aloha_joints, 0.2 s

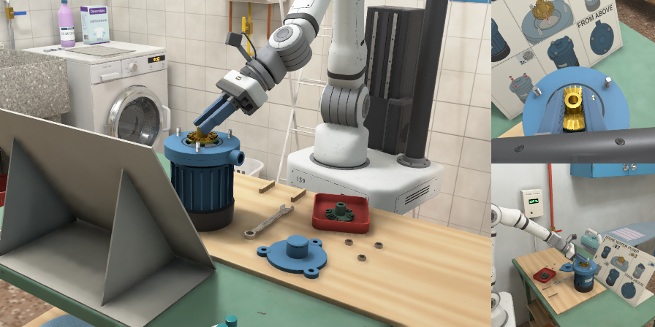R joints -17 7 122 -80 30 -76, 603 57 207, 74 -28 -61, -35 -94 0, 20. Torso joints 422. Base. Camera 1234 792 493, -67 -66 -35, -71 71 3
[-0.304, 0.116, 2.131, -1.396, 0.516, -1.330, 0.18, 0.422, 0.000, 0.000, 0.000]

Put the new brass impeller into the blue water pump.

[-0.304, 0.131, 2.145, -1.448, 0.512, -1.271, 0.00, 0.422, 0.000, 0.000, 0.000]
